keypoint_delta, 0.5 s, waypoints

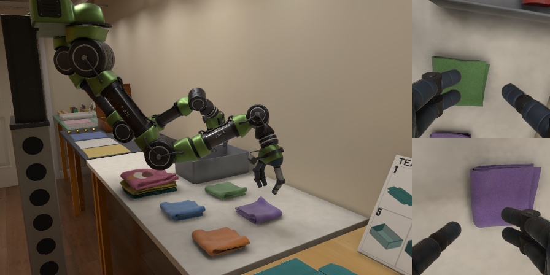R 198 406 1093, -3 99 16, -54 -15 82, 42, tips 0 -30 145, 12 29 147, -12 29 147. L 47 351 1451, 12 99 7, 84 -14 52, 42, tips 0 30 146, 12 -29 147, -12 -29 147. Base. Camera 538, -1 21 98, 100 3 0

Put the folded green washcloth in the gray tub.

R503561515481500497494501494t500500500i500500500m500500500 L476612386508496509502501503t500500500i500501500m500500500 B500500500
